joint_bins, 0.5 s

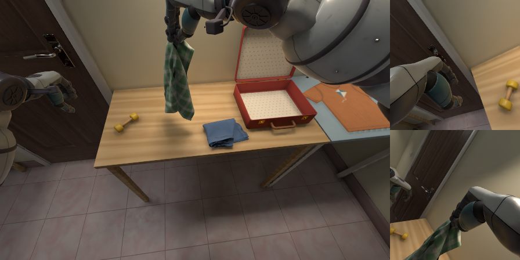R joints 96 47 -55 129 48 -57 41, 679 1 396, 40 34 -85, 65 55 53, 0, tips 18 49 154, 29 60 154, 3 60 154. L joints 41 47 -1 124 30 -84 34, 686 405 184, 20 4 -98, -96 -18 -20, 41, tips 22 -27 153, 29 -88 155, 6 -88 155. Torso joints 435. Base. Head -6 54. Camera 210 -7 599, 59 -6 -81, -10 -99 0

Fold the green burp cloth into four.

128 126 127 128 127 127 129 0 128 128 128 128 128 128 128 128 128 128 128 128 128 128 128 128 88 128 128 128 128 128 128 128 128 128 128 128 128 128 128 128
